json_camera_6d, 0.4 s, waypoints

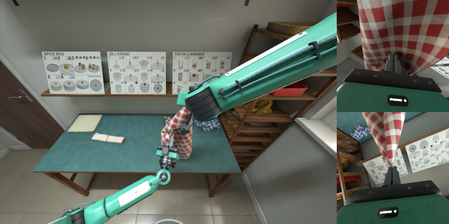R 87 -50 501, 1 -14 99, -98 -20 -2, 2. L 19 130 666, 22 -86 45, -92 -2 40, 2. Base. Head 0 42. Camera 1676, 0 -74 -67
{"right": {"position": [0.087, -0.050, 0.501], "rotation": [-0.202, 0.969, 0.139, -0.979, -0.201, -0.018], "gripper": 0.002}, "left": {"position": [0.019, 0.130, 0.666], "rotation": [0.335, 0.502, 0.797, -0.916, -0.024, 0.400], "gripper": 0.002}, "base": [0.000, 0.000, 0.000], "head": [0.000, 0.733]}

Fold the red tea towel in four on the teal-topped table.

{"right": {"position": [0.097, -0.046, 0.510], "rotation": [-0.302, 0.953, 0.017, -0.953, -0.302, 0.011], "gripper": 0.000}, "left": {"position": [-0.008, 0.123, 0.661], "rotation": [0.424, 0.675, 0.604, -0.879, 0.148, 0.453], "gripper": 0.000}, "base": [0.000, 0.000, 0.000], "head": [0.000, 0.733]}
